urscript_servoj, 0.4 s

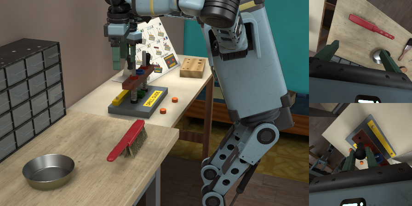R joints 115 18 -85 97 95 -96 -150, 454 -30 265, 0 0 -100, 77 -64 0, 28. L joints 9 123 22 101 123 -91 21, 409 438 405, 0 0 -100, 0 100 0, 110. Torso joints 455. Base. Camera 181 1633 786, 9 -91 -40, -100 -10 0
servoj([2.0005, 0.3117, -1.4767, 1.6998, 1.6544, -1.6755, -2.6250]) # right
rq_move(191) # right
servoj([0.1507, 2.1406, 0.3883, 1.7667, 2.1432, -1.5858, 0.3750]) # left
rq_move(0) # left
set_torso([0.455])
set_base([0.000, 0.000, 0.0000])

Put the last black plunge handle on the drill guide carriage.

servoj([1.9351, 0.3011, -1.5069, 1.6992, 1.5857, -1.6284, -2.7846]) # right
rq_move(205) # right
servoj([0.1511, 2.1400, 0.3879, 1.7676, 2.1432, -1.5858, 0.3754]) # left
